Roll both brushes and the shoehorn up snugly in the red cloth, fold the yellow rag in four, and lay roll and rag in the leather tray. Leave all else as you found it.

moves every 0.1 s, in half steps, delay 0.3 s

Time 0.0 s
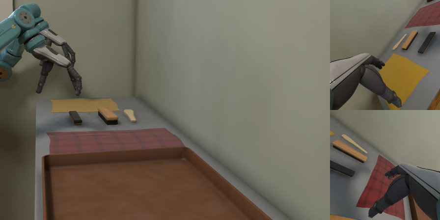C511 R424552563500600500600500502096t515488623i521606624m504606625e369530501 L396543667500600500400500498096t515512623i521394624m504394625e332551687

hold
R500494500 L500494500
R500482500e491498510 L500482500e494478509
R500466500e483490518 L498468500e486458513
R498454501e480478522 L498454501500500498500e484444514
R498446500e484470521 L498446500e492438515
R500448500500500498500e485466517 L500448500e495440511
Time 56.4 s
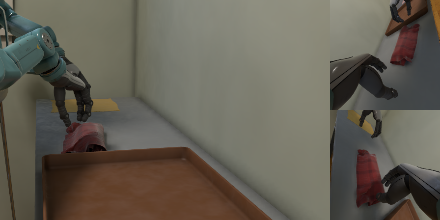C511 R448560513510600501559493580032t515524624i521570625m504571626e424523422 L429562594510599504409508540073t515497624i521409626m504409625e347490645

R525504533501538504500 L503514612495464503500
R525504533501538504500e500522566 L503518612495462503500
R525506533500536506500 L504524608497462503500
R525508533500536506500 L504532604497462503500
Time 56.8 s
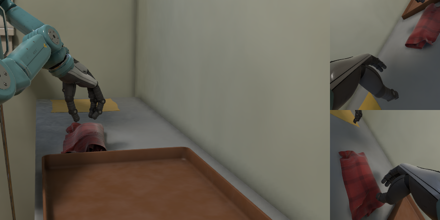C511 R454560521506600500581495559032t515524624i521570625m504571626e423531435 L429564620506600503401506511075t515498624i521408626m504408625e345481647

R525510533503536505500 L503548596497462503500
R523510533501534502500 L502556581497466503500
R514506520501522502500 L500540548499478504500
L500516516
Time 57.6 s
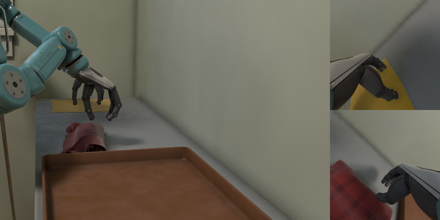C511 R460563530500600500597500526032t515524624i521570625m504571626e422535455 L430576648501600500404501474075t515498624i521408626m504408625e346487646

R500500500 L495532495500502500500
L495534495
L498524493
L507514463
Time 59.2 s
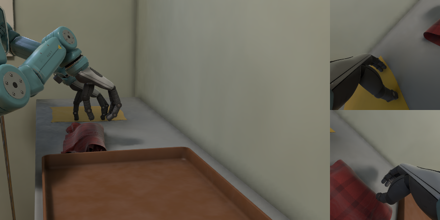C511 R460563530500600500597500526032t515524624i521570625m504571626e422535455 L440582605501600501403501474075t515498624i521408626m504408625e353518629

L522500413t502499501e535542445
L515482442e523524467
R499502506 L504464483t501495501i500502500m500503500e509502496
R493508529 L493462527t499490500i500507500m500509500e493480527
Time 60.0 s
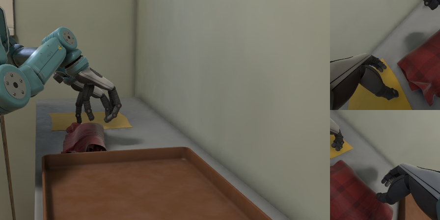C511 R460564534500600500597500525032t515524624i521570625m504571626e421535460 L446576585501600501403501474064t516492625i521412626m504413625e360525622

L496494517t500490500i500505500m500505500
Lt500497500i500505500m500504500
Lt500497500
Lt500495499i500507499m500503499
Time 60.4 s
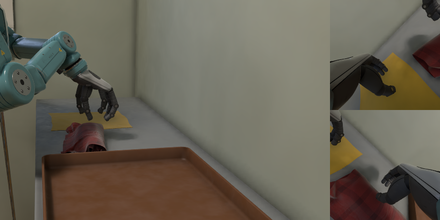C511 R457566545500600500597500525032t515524624i521570625m504571626e420535469 L443573596500600500403501475040t515482625i521426626m504428625e356519629

Lt500498500i500503500m500501500 B500504500
Li500500499 B500515500
Li500498500m500499500 B500530500
B500544501
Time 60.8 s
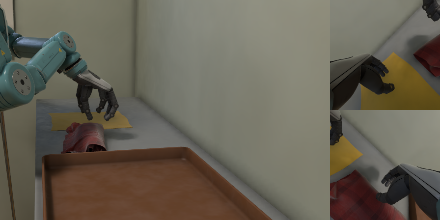C511 R457566546500600500597500526032t515524624i521570625m504571626e420535469 L443572597500600501403501474029t515476624i521432625m504431625e356519629

L499502506498500501500 B500553501
B500556500
B500554500
B500547501
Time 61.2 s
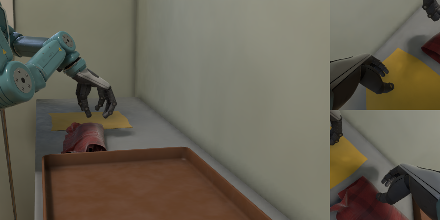C511 R452566562500600500597500526032t515524624i521570625m504571626e415535485 L438572614500600500403500474032t515477625i521430625m504430625e352519646

L500500498 B500536501
B500521500
hold
hold
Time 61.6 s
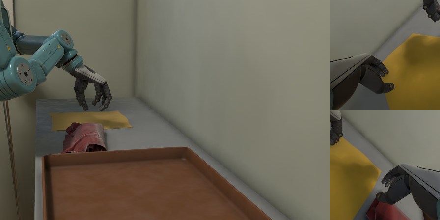C511 R447566582500600500597500526032t515524624i521570625m504571626e410535506 L433573633500600500403500474032t515477625i521430625m504430625e346518666

hold
hold
hold
hold
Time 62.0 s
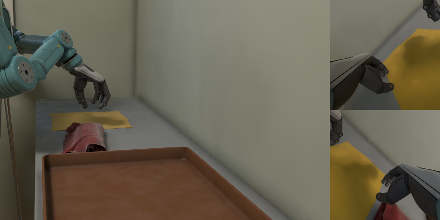C511 R446566584500600500597500526032t515524624i521570625m504571626e409535507 L432572635500600500403500474032t515477625i521430625m504430625e346519667

hold
R493542496500498500500 L488518497500498498500
R487580495 L479536495
R489576495500498498500 L481540493
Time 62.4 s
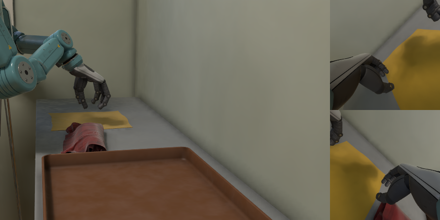C511 R446566584500600500597500526032t515524624i521570625m504571626e409535507 L432572635500600500403500474032t515477625i521430625m504430625e346519667

R496548499 L494534499500498500500
R500532500 L500532500
R500528500t500503500i500497500m500497500 L500528500t500496499i500502500m500502500
R496516499t500505500i500495500m500494500 L496516499t500494499i500504500m500504500
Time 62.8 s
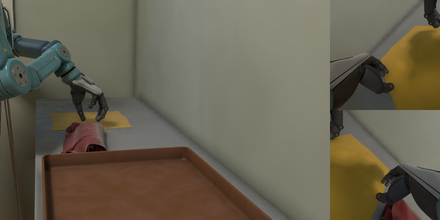C511 R444579583501600500596499527032t515524624i521570625m504571626e405537504 L429579634501600500404501473032t515477625i521430625m504430625e343520665

R493510496500500502500 L492510500t501499500i500504500
R493510496i500495500m500495500 L492510500i500505500m500504500
R493510496t501504500i500495500m500495500 L492510500i500505500m500504500
R493510496i500495500m500495500 L488510499i500505500m500504500
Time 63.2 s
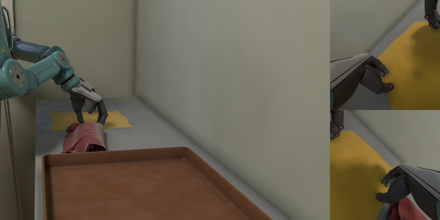C511 R444582584501600501596499527026t514526624i521567625m504567625e405537504 L429582634501600500404501473028t514475624i521432625m504432625e342521664

R491510496t501503500i500495500m500495500 L488510497i500505500m500504500
R491510496t500503500i500495500m500495500 L488510497i500505500m500504500
R489510495t500503500i500495500 L488510497i500505500m500504500
R489510495t500503500 L486510498i500505500m500504501
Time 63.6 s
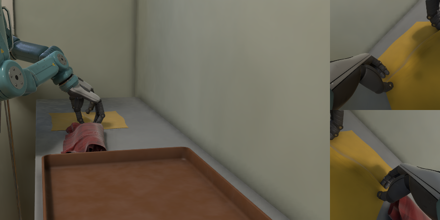C511 R443582583501600501596499527017t515530624i521562625m504561625e404537504 L428582634501600500404501472022t515473624i521437625m504437625e341521664

R489510495t500503501i500495500m500496500 L486510498i500505500m500504501
Ri500495500m500496500 Li500506500m500504500
Rt500503501i500494500m500496501 Li500506500m500505500
Rt500504500i500494499m500495500 Li500506499m500505500
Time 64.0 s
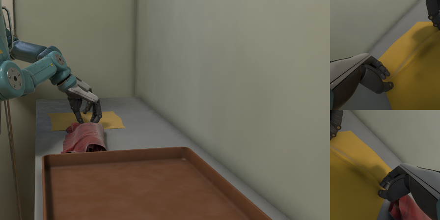C511 R441582583501600501596499527008t515535624i521557626m504557625e403538503 L426582634502600500404501473017t515474624i521442626m504441625e340521664

Rt500505500i500493499m500495500 Li500506499m500505500
Rt500506499m500494499 Li500506499m500505500
Rt500503499i500497499m500499499 Lm500504500
Rt501512496i499492497m500496498 Lt500499500i500501499m500502500
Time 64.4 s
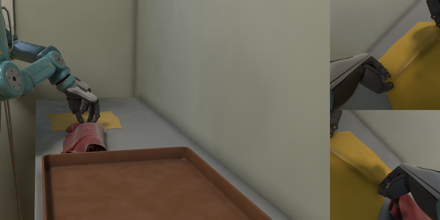C511 R441582583501600501596499527000t515537625i521553626m504552626e403538503 L426582633501600500404501472011t515474624i521449625m504447625e340521664

Rt502519493i498488495m500494497 Lt500491499i499504499m500501500
Rt503524491i498485494m500492497 Lt501483496i499507497m500503498
R497506497e505498495 L498504501t502478494i499510495m500505497
R499478496 L498476501m500506497
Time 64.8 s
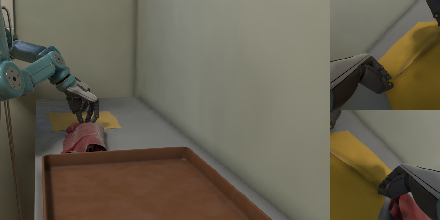C511 R441582583501600501596499527000t515537625i521550626m504550625e403538503 L426582633501600500404501473004t516473624i521455624m504452625e340521664

R501448494 L500448502t501481494i499512494
R501452496m501494496 L500452502
R499480498 Lt502481494
L500498502m501504499
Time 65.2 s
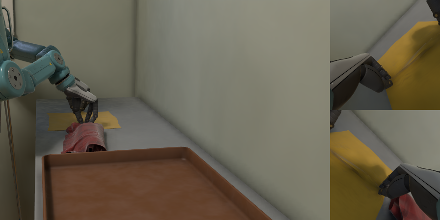C511 R440579582500600500596500527000t514537625i519550625m504549626e404537503 L425579633500600500404500472000t515468624i518453624m504455623e340519666

hold
hold
R500468500 L500468500m501505498
R498436500 L498438500500502500500e511476523
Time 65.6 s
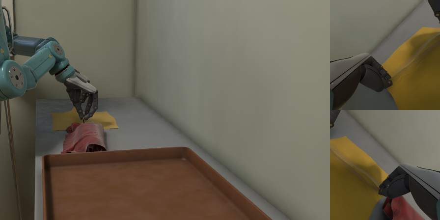C511 R440575582500600500596500527000t514537625i519550626m504549625e405537503 L425575634500600500404500472000t515467624i520453624m504455624e340518667

R494422499500502500500 L496424501
R488424497 L492426500500502502500
R479428495e512494519 L486426498500502502500
R477438494498502501500 L486436498
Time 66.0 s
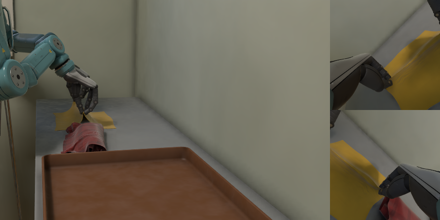C511 R440566582500600501596499527000t514537625i519551626m504549625e406537505 L425566633501600500404501473000t515467624i520453624m504456624e341515670

R500480500497502505500 L505478503500502506500
R531524508498500510500 L531524510498502510500
R548550512497500514500 L547548512497500512500
R555552512497500514500 L550552513497500512500
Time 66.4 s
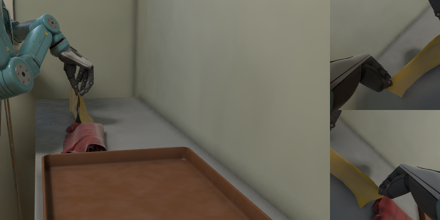C511 R436553581500600500597500526000t514537625i519551626m504549625e408536509 L423553633500600500403500474000t515467624i520453624m504456624e343511674

R552550513497500512500 L552550515497500512500
R554550514497500512500 L554550516497500512500
R556550514497500512500 L554550514497500512500
R557548512497500512500e530480518 L556548514497500512500
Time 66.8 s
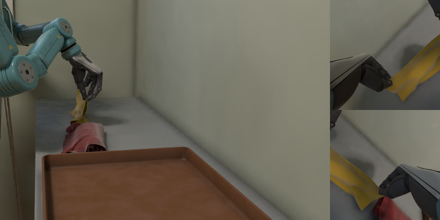C511 R445562584491600497596510526000t514537625i519551626m504549625e410534511 L431562636491600498404491475000t515467624i520453624m504456624e351516670

R559546513499500512500e546472516 L556544516497500512500
R560544515499500512500e556462516 L558542517497500512500
R562542516497500512500e559454521 L562540518497500512500
R564536516497500512500e557446529 L563536518497500512500
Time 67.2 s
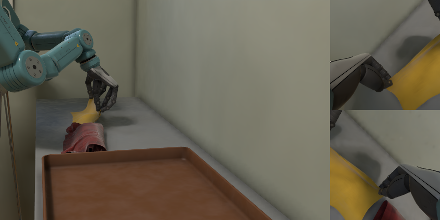C511 R457572587481598495595520525000t514537625i519550626m504549625e417530515 L444572639481598495405481475000t515467624i520453624m504456624e362520664

R566530515497500512500e554440539 L564528516498500510500
R564522514499500510500e544436546 L562520516498500510500i500513494m501504497
R543512509500502506500t503516494i501491496m500499498e527454532 L541512510t501486496i501506497m500498499
R522504503500502500500t502503498i502504500m500508500e515478512 L517504504t500496499i502491502m500488501
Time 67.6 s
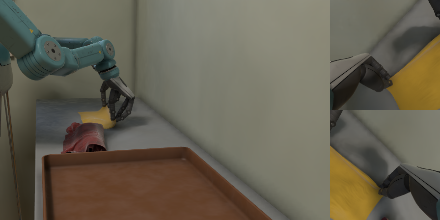C511 R468579590474596492593527525000t514537625i519550626m504549625e429519522 L455579642473596493407473475000t515467624i520453624m504456624e376520658

R516498502502500490500t501493499i502513500m500513500e512494493 L511498505502500490500t500503500i501484502m499482502
R522494503504500483500t501492500i501516501m500514501e512494485 L519492507504500483500t499505501i500485501m500483501
R517494504505500487500t501491500i500516500 L516494504504500484500i500488499
Rt500496500i500507499m500504500 Li500495500m500496500
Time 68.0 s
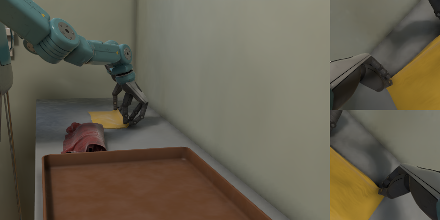C511 R475581592471595492592530524000t514537625i521550626m504553625e433513526 L462581644470595492408469476001t516465623i521449625m504449625e382519655

Ri500501499 Lt500501500i500498500
Ri500498499 L500500500
hold
R498490501502488499500t500494500i500505500m500506500e510496486 L500490500500500498500
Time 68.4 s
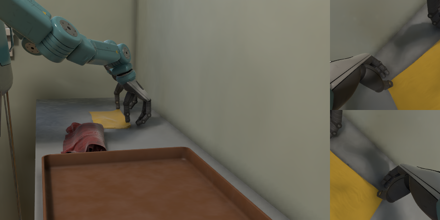C511 R478580592478597494594523525021t515529624i521566625m504564625e434512524 L465580644479598494406478475020t515471625i521435626m504435626e381520656

R495470505505468497500t500491500i500509500m500509500e525488467 L498470501501500494500
R487458509505452495500i500508500e529486458 L493454502502500492500
R480458515507446496500 L490450506502500490500
R472464522507446496500 L485452509502500490500
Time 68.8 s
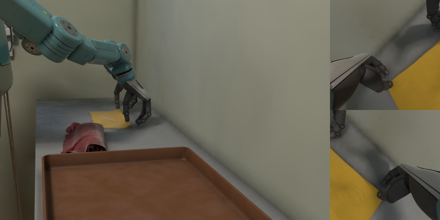C511 R478576593480598493590521539033t515523624i521571625m504571625e436511521 L464576645481598495405480475020t515470624i521436626m504436626e380519657

R468470527509446496500 L483454510502500490500
R465478530507446498500 L478456513502500490500
R463484532507446498500 L475458516502500490500
R461490533507446496500 L470464519502500490500
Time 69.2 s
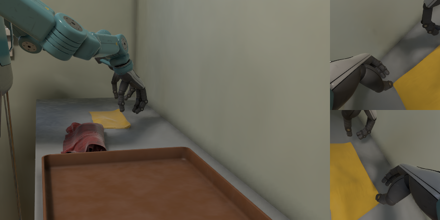C511 R473570597486599492572515568038t515521624i521573625m504573625e440510515 L462567646487599497404487475020t515471624i521436626m504436626e374518662

R459496533509446496500 L468466521502500490500
R459502533509446496500 L464472522502500490500
R461506533507446496500 L463474524502500490500
R463512532507446496500 L470482519502500492500
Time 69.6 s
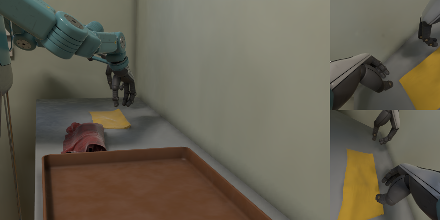C511 R465567604492599493541510591038t515520624i521573625m504573625e440509516 L456559650495600499403495474020t515471624i521436626m504436626e366515668

R464518530507446496500e492492533 L485490511
R466526527507446496500e493488537
R474534520507446496500e489486545
R484532513507458498500e488490540
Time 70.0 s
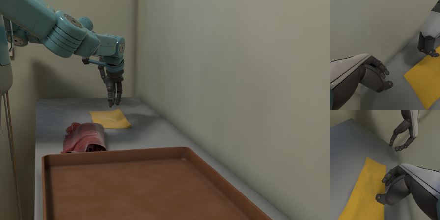C511 R457570610497600496503504600038t515520624i521573625m504573625e439508521 L451555654501600500403501474020t515471624i521436626m504436626e358512672

R494516507504478499500
hold
hold
hold
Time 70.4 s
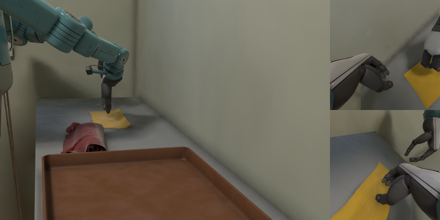C511 R454575614500600500475500597038t515520624i521573625m504573625e436506528 L451555654500600500403500474020t515471624i521436626m504436626e358512672

R505520497500502500500
R511538497500506500500
R509540498
R502528500
